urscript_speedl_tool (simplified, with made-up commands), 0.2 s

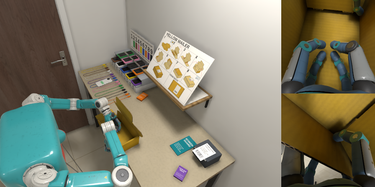R -174 1028 659, 3 100 0, 50 -1 -87, 21, tips 0 -20 120, 21 0 120, 0 14 118, -14 0 118. L -161 1015 799, 50 64 -58, -24 -55 -80, 16, tips 0 15 123, 15 0 123, 0 -15 123, -15 0 123. Base. Camera 1900, 0 65 76, 100 0 0

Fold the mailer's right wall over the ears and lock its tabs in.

right: speedl(in_tool([0.000, 0.000, 0.000, 0.00, 0.00, -0.03]), a=5)
right: rq_move(243)
right: set_thumb([0.000, -0.006, 0.007])
right: set_index([0.012, 0.000, 0.012])
right: set_middle([0.000, 0.011, 0.014])
right: set_ring([-0.015, 0.000, 0.014])
left: speedl(in_tool([-0.046, -0.045, 0.071, 0.00, 0.00, 0.00]), a=5)
left: rq_move(223)
left: set_thumb([0.000, 0.000, 0.000])
left: set_index([0.000, 0.000, 0.000])
left: set_middle([0.000, 0.000, 0.000])
left: set_ring([0.000, 0.000, 0.000])
set_base([0.000, 0.000, 0.00])
